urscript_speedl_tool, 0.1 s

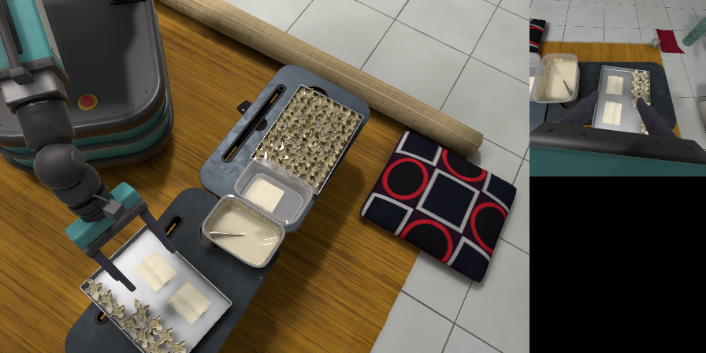R -179 852 209, 40 84 -37, -68 0 -74, 90. Camera 1197, 5 90 43, 100 -5 0

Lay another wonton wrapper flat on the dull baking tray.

halt
